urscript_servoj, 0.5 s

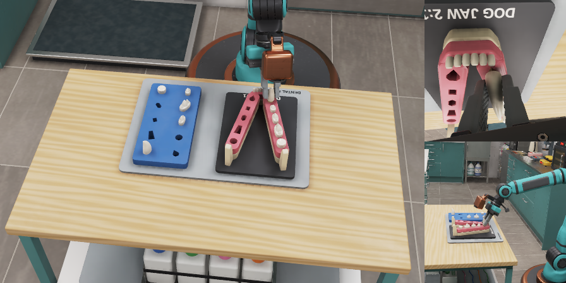R joints -13 -15 119 7 46 -15, 590 138 936, 45 19 -87, -40 92 -1, 17. Camera 1652 317 1983, -62 -20 -76, -29 96 -1
servoj([-0.2184, -0.2539, 2.0809, 0.1261, 0.8076, -0.2623])
rq_move(215)

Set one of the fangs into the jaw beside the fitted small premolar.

servoj([-0.2181, -0.2523, 2.0917, 0.1289, 0.7969, -0.2651])
rq_move(227)
